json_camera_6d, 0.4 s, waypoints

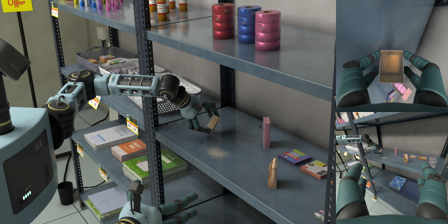R -10 183 988, 44 -28 85, 90 14 -41, 112, tips 19 -66 131, 19 66 131, -19 66 131, -19 -66 131. L 146 36 1680, 65 53 54, 51 -83 21, 44, tips 19 30 131, 19 -30 131, -19 -32 132, -19 31 131. Camera 707, -7 -93 -36
{"right": {"position": [-0.010, 0.183, 0.988], "rotation": [0.004, -0.949, -0.316, 0.899, 0.142, -0.414], "gripper": 0.112, "thumb": [0.019, -0.066, 0.131], "index": [0.019, 0.066, 0.131], "middle": [-0.019, 0.066, 0.131], "ring": [-0.019, -0.066, 0.131]}, "left": {"position": [0.146, 0.036, 1.680], "rotation": [-0.558, -0.139, 0.818, 0.512, -0.834, 0.208], "gripper": 0.044, "thumb": [0.019, 0.030, 0.131], "index": [0.019, -0.030, 0.131], "middle": [-0.019, -0.032, 0.132], "ring": [-0.019, 0.031, 0.131]}}

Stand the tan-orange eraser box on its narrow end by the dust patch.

{"right": {"position": [-0.010, 0.183, 0.988], "rotation": [0.002, -0.949, -0.317, 0.899, 0.141, -0.415], "gripper": 0.112, "thumb": [0.019, -0.066, 0.131], "index": [0.019, 0.066, 0.131], "middle": [-0.019, 0.066, 0.131], "ring": [-0.019, -0.066, 0.131]}, "left": {"position": [0.195, 0.053, 1.642], "rotation": [-0.646, 0.623, 0.440, 0.014, -0.567, 0.824], "gripper": 0.044, "thumb": [0.019, 0.030, 0.132], "index": [0.019, -0.030, 0.131], "middle": [-0.019, -0.025, 0.131], "ring": [-0.019, 0.025, 0.130]}}
